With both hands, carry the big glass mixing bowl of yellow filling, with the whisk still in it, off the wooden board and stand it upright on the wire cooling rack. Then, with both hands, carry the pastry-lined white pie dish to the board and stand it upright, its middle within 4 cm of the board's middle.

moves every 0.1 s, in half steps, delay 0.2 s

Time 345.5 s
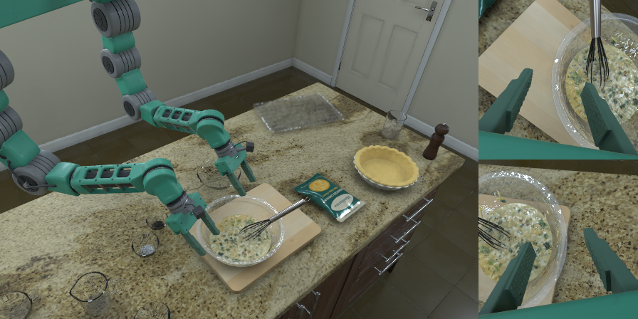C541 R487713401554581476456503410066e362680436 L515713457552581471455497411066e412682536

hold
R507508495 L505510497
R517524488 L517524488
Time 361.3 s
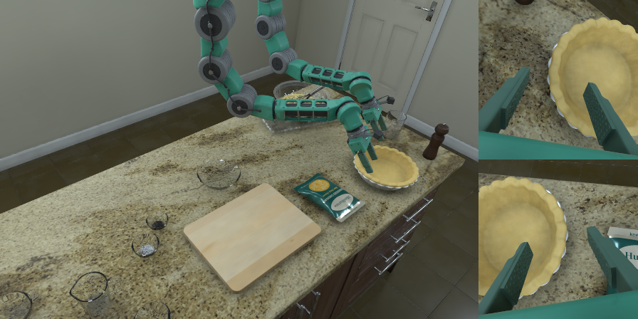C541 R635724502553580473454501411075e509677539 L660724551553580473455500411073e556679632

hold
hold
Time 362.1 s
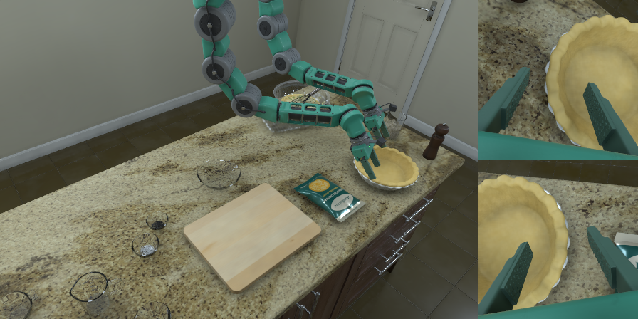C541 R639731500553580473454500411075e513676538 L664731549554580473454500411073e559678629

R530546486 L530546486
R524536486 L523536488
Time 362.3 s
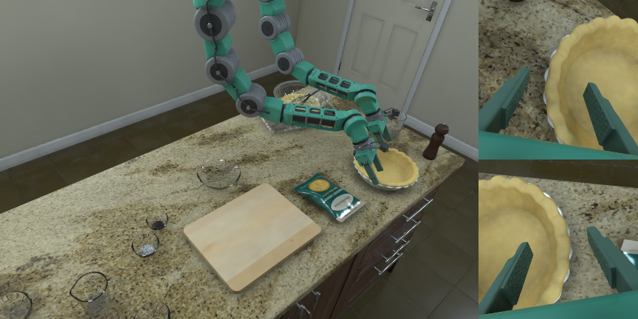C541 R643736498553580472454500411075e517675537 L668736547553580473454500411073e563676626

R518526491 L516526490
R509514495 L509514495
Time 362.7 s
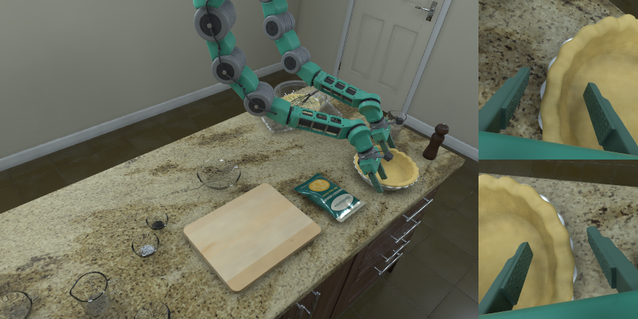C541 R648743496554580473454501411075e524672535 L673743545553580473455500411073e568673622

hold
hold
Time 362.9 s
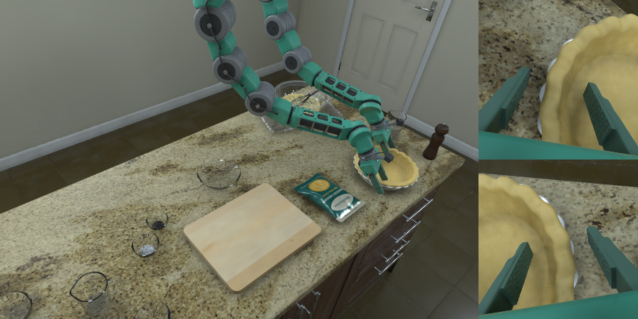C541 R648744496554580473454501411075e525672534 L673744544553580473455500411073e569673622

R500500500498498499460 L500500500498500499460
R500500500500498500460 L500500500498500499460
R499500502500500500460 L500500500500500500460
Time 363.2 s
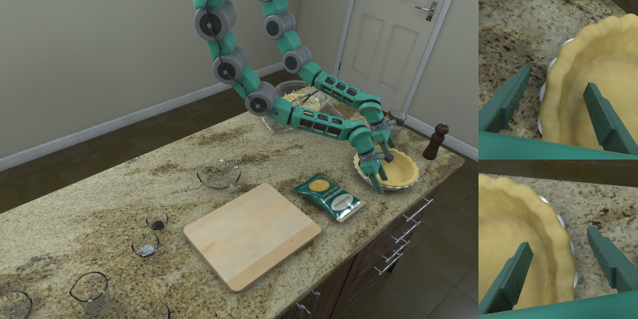C541 R648744495554580473454501411075e525672534 L673744544553580473455500411073e569673622

hold
R500500500500500500460 L501498498500500500460
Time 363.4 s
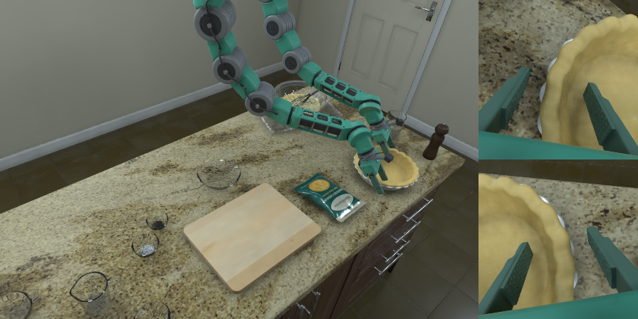C541 R648744495554580473455500411075e524672534 L673744544554580472455499411073e569673622

R500500500500500500460 L500500500500500500460
R500500500500500500460 L499500502500500500460
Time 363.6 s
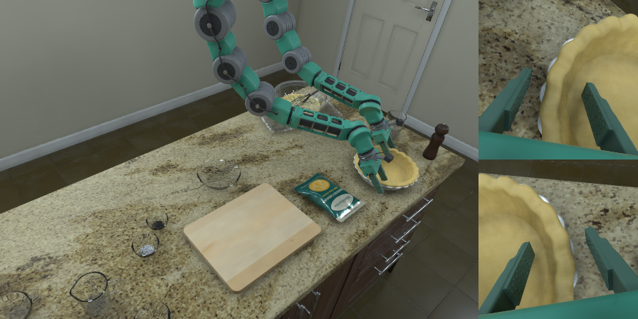C541 R648744496554580473454500411066e524672534 L673744544553580472455499411064e569673622

R500500500500500500460 L500500500500500500460
R500500500500500500461 L500500500500500500462
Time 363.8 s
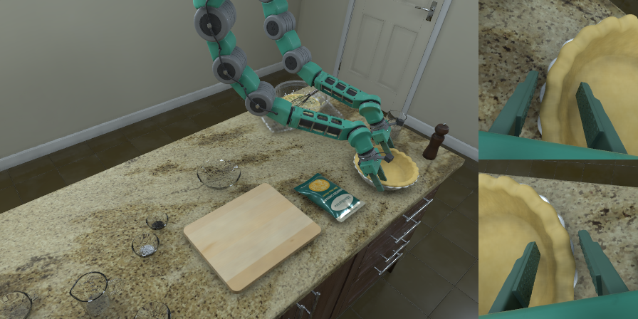C541 R648744496554580473455501411052e524672534 L673744544553580472455499411051e569673622

hold
hold
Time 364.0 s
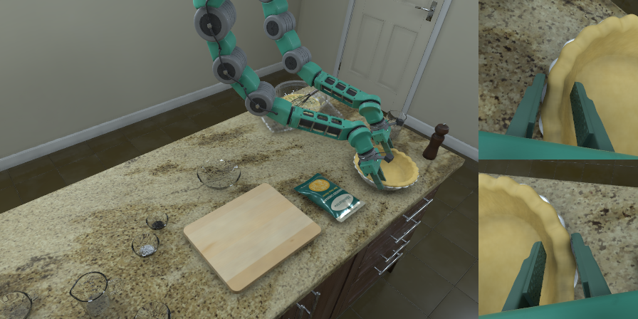C541 R648744495554580473454500411032e524672534 L673744545554580473455500411031e569673622

hold
R502492504 L497492495
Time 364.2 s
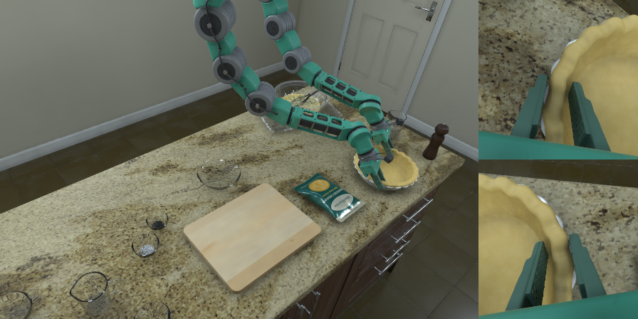C541 R648744495554580473454500411030e524672534 L673744545554580473455500411029e569673622

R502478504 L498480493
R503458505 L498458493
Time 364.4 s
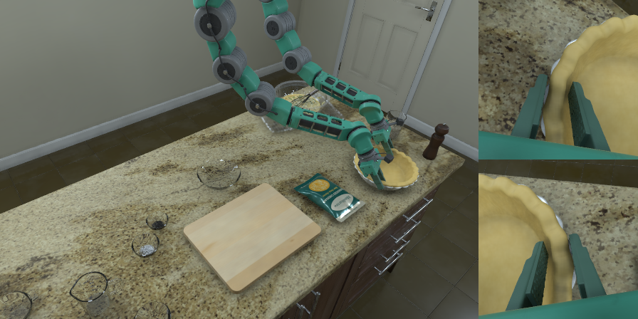C541 R648744495554580473455501411030e524672534 L673744545554580473455500411029e569673622

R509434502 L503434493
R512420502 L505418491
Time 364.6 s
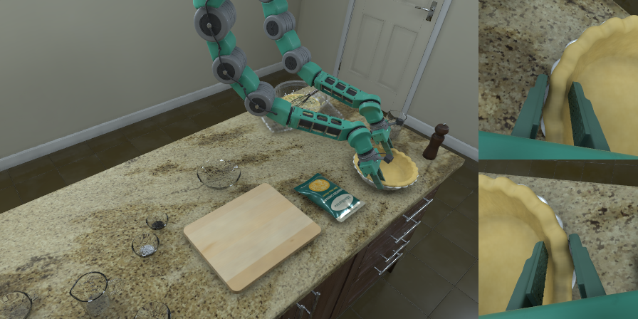C541 R647744495553580473454501411030e524672534 L673744545553580473455499411029e569673622

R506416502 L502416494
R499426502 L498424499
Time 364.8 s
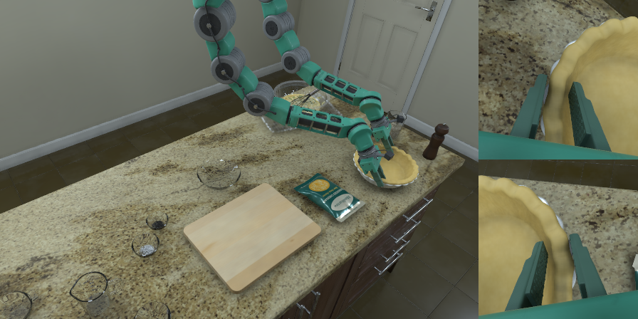C541 R647739495554580473454501411032e523672535 L673739545553580472455499411032e568673623

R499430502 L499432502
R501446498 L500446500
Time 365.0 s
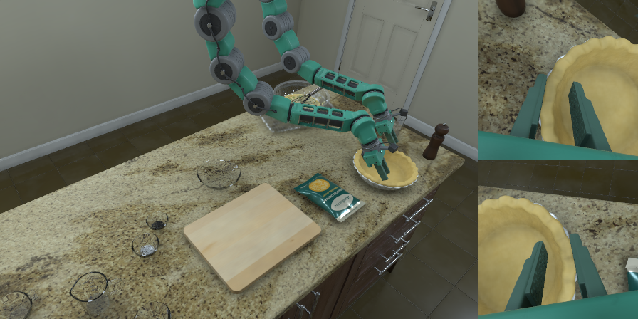C541 R648731495554580473455501411030e522672535 L673730544554580472455499411030e567673623

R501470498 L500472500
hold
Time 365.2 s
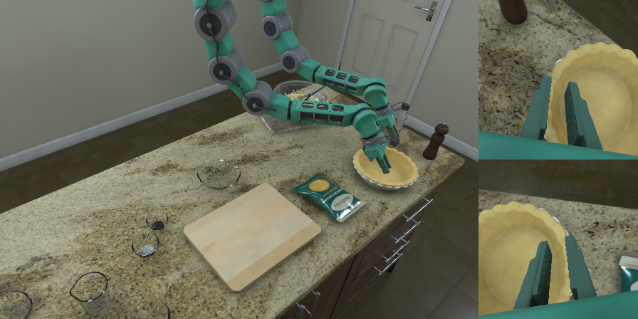C541 R648725496554580473455501411020e522672535 L673725544553580472455499411019e567673623

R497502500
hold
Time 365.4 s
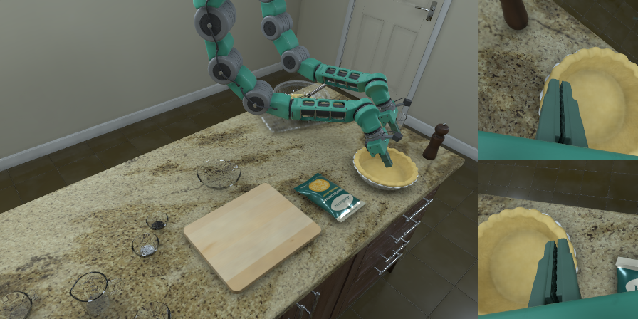C541 R648720496554580473455501411000e522671535 L673720544554580472455499411000e567673623

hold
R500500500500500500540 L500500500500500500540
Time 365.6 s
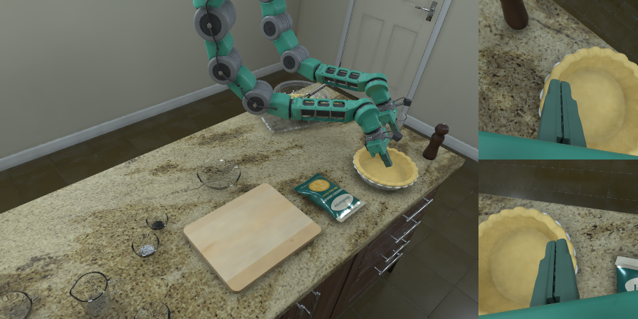C541 R648720496554580473455500411000e522671535 L673720544553580472455499411000e567673623

R500500500500500500540 L500500500500500500540
R500500500500500500540 L500500500500500500540
R500500500500500500540 L500500500500500500540
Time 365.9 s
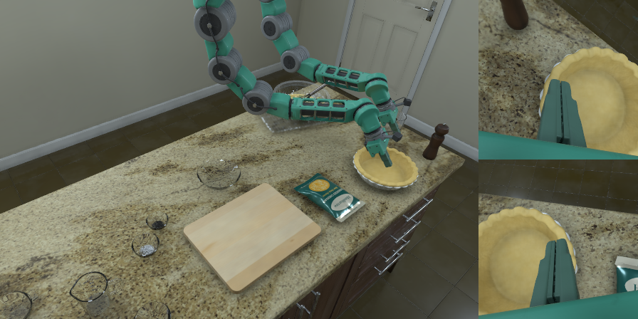C541 R648720496554580473455500411000e522671535 L673720544553580472455499411000e567673623

R500500500500500500540 L500500500500500500540
R500500500500500500540 L500500500500500500540
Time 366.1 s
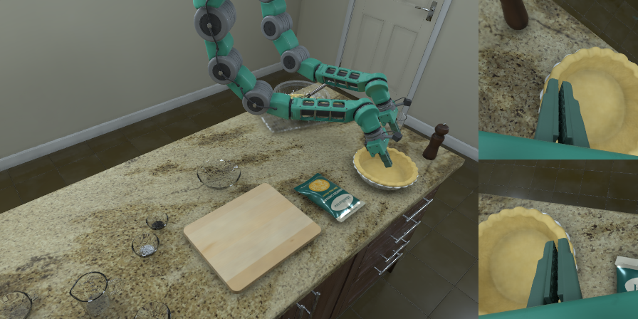C541 R648720496554580473455500411008e522671535 L673720544553580472455499411007e567673623

R500500500500500500540 L500500500500500500540
R500500500500500500540 L500500500500500500540
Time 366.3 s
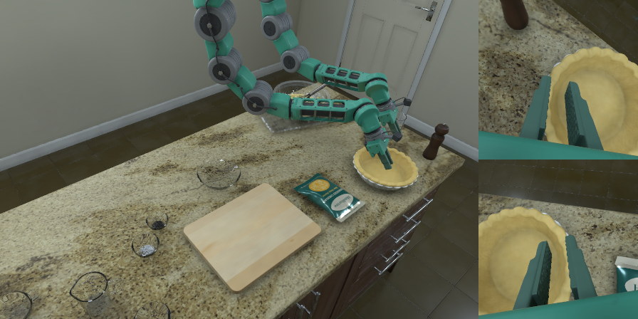C541 R648720496554580473455500411025e522671535 L673720544553580472455499411025e567673623

R500500500500500500536 L500500500500500500536
hold
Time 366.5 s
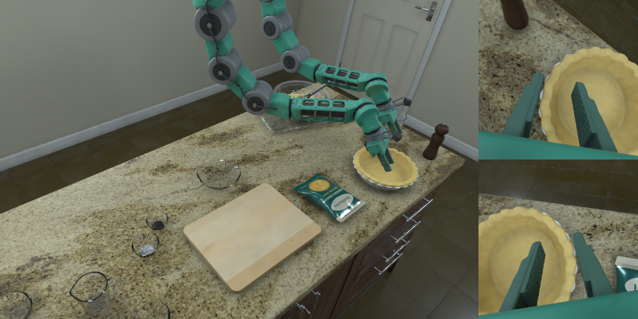C541 R648720496554580473455500411039e522671535 L673720544553580472455499411038e567673623

hold
hold
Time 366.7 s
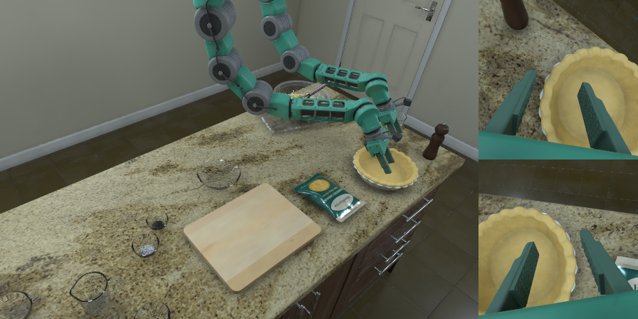C541 R648720496554580473455500411061e522671535 L673720544553580472455499411061e567673623

hold
hold
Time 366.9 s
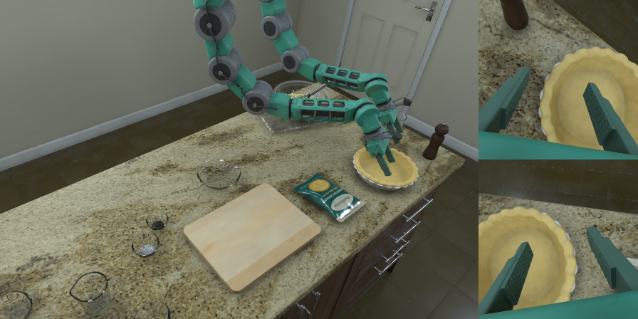C541 R648720496554580473455500411074e522671535 L673720544553580472455499411074e567673623

R500510500 L500510500
R500534500 L500534500
R498560499 L500560500
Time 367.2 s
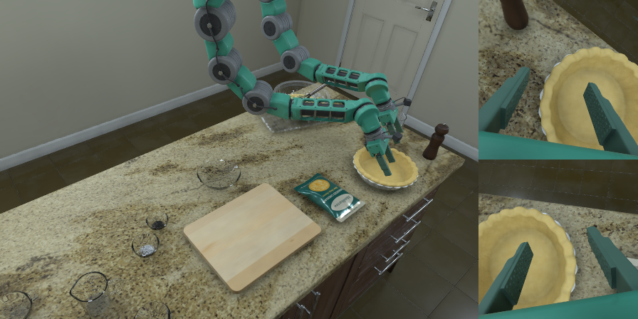C541 R648720496554580473455500411075e522671535 L673720544553580472455499411074e567673623

R497576500 L499576502
R498578499 L500578500
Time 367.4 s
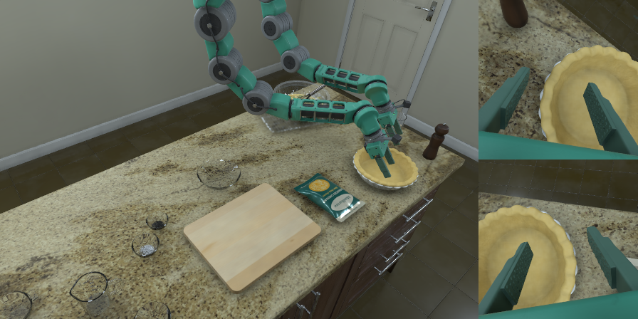C541 R648724496554580473454501411075e522671535 L673724544553580473455500411074e567673623

R500572500 L499574502
R500562500 L500562500
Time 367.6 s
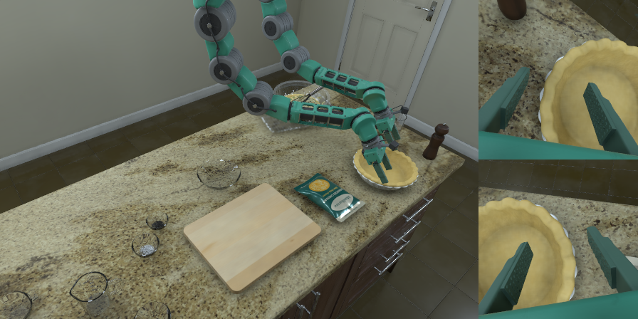C541 R648731495554580473454500411075e522672535 L673731544553580473455499411074e567673623

R500546500 L500550500
R499536502 L500534500
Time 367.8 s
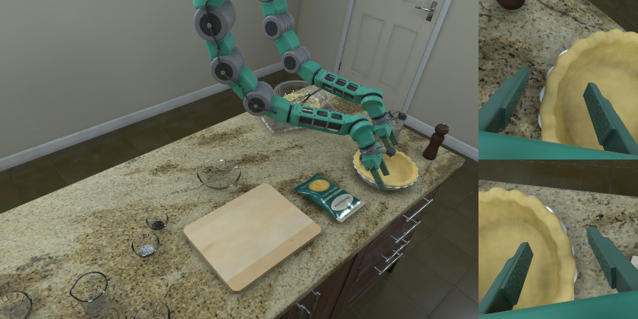C541 R648738495554580473454500411075e523672535 L673738544553580473455500411074e568673623

hold
hold
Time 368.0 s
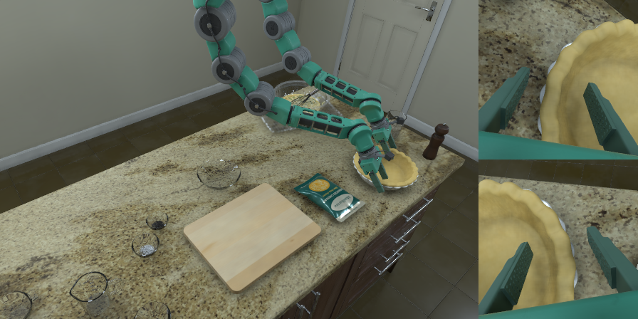C541 R648743496554580473454500411075e524672534 L673742544553580472455499411074e569673622

R500500500 L501498498
R498500499499500502500
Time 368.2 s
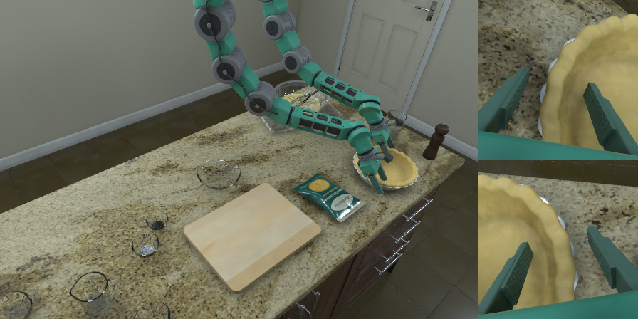C541 R648744496554580473455500411075e524672534 L673744545553580472455499411074e569673622

hold
R500500500
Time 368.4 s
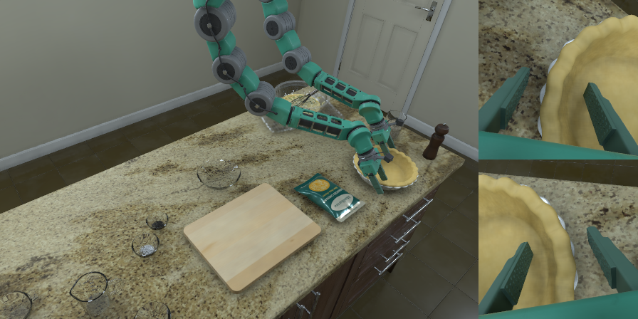C541 R648744496554580473455500411075e524672534 L673744544553580472455499411074e569673622

R500500500500500500460 L500500500501502498460
R500500500500500500460 L500500500501502498460
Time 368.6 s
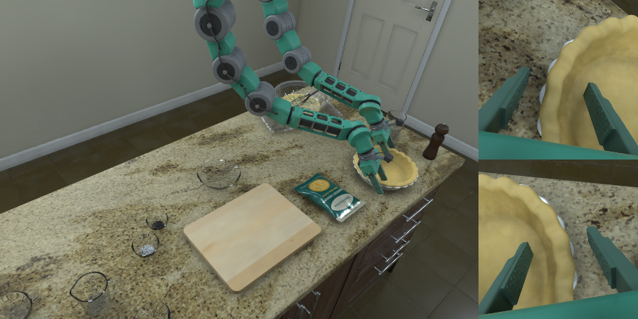C541 R648744495554580472455500411075e524672534 L673744544553580472455499411074e569673622

R500500500500500500460 L500500500500500500460
hold
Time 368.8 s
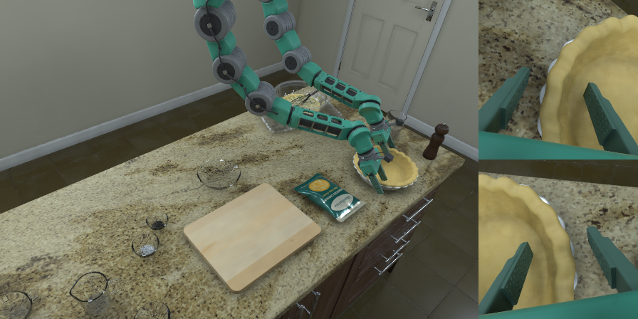C541 R648744495554580472455500411075e524672534 L673744544554580472454500411074e569673622

R500500500500500500460
R500500500500500500460 L500500500500500500460
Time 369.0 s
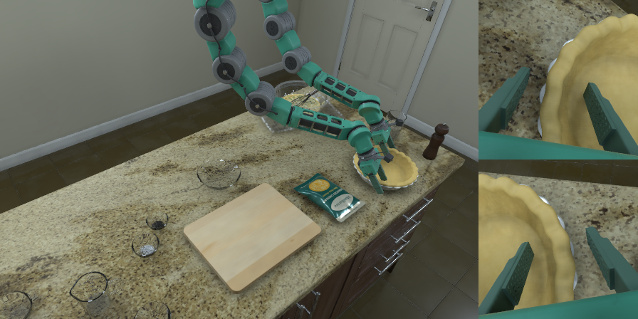C541 R648744495553580472455500411069e524672534 L673744544554580472454500411072e569673622

R500500500500500500460 L500500500500500500460
R500500500500500500460 L500500500500500500460
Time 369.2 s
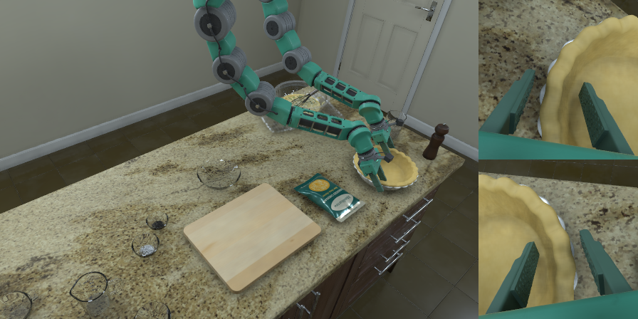C541 R648744495554580472455500411056e524672534 L673744544554580472455500411060e569673622

R500500500500500500462 L500500500500500500460
L498500499500500500465
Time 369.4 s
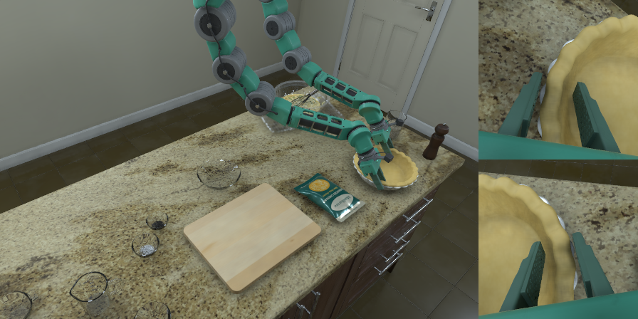C541 R648744495553580472455500411034e524672534 L673744544554580472455500411038e569673622

hold
hold
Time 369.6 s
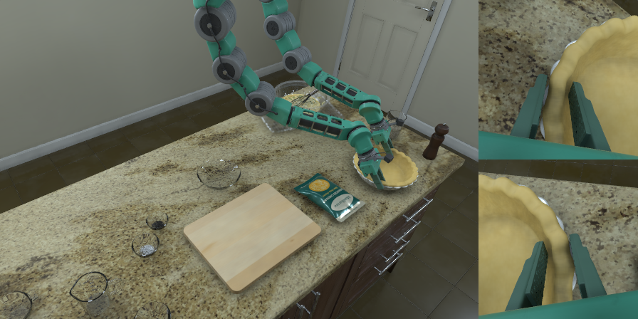C541 R648744495553580472455500411030e524672534 L673744545554580473455500411030e569673622

L497496495
R500488503 L497486495
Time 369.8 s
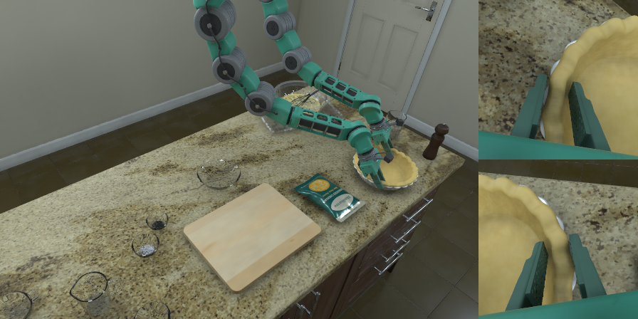C541 R648744495554580473455500411030e524672534 L673744545554580473455500411029e569673622

R500474503 L497472495
R503450503 L499448494
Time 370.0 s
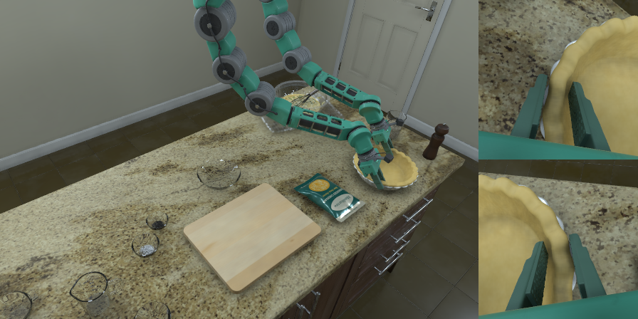C541 R648744495554580473455500411030e524672534 L673744545553580473455500411029e569673622

R510426500 L506426492
R511414499 L506414492
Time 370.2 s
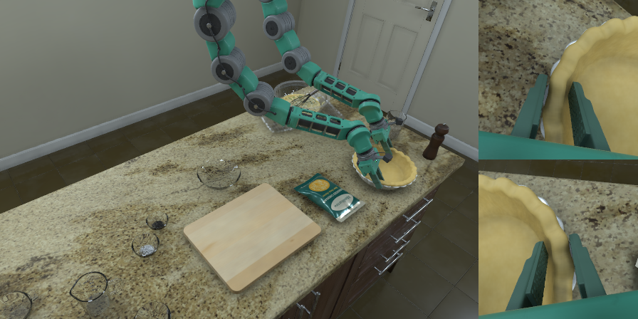C541 R646743495553580473454501411030e523672534 L672743545553580473455499411029e568673622

R509410502 L503412493
R507414501 L501416493
